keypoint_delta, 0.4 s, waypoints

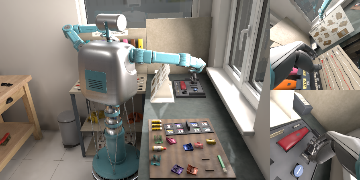R 472 798 1767, 2 100 0, -1 0 100, 31, tips 15 23 124, 22 69 125, 4 70 125. L -197 525 1925, 0 100 0, -99 0 -13, 30, tips 15 -24 125, 21 -69 125, 4 -69 125. Base. Camera 878, -2 44 90, 100 5 0

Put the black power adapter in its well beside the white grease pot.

R505535496498501514505500484t501512497i500492498m500495499 L500500501496501499505501500t500501500i500501500m500500500 B500500500
